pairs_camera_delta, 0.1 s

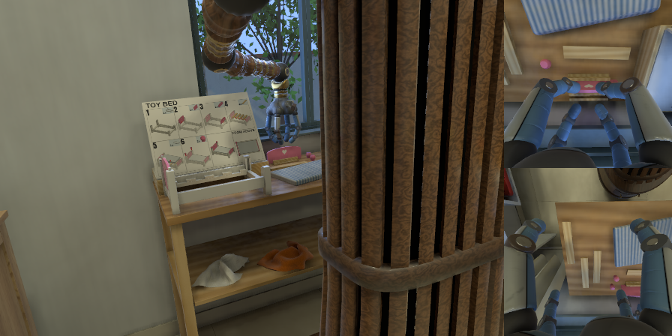R 436 -190 1334, 8 96 26, -91 -4 42, 195, tips 0 -110 179, 109 0 179, 0 109 179, -109 0 179. L 138 -125 1488, 8 97 25, -41 26 -88, 47, tips 0 34 179, 34 0 179, 0 -33 179, -34 0 179. Base. Camera 1144, -8 -96 -26

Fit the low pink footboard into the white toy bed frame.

R: position x=+0 y=+0 z=+0 thumb thumb_x=+0 thumb_y=+0 thumb_z=+0 index index_x=+0 index_y=+0 index_z=+0 middle middle_x=+0 middle_y=+0 middle_z=+0 ring ring_x=+0 ring_y=+0 ring_z=+0 | L: position x=-2 y=+11 z=+4 rotation rx=+0.6 ry=-0.3 rz=+0.0 grip=-1 thumb thumb_x=+0 thumb_y=+0 thumb_z=+0 index index_x=+1 index_y=+0 index_z=-1 middle middle_x=+0 middle_y=+0 middle_z=-1 ring ring_x=+0 ring_y=+0 ring_z=+0 | base forward=+0 left=+0 turn_left=+0.0
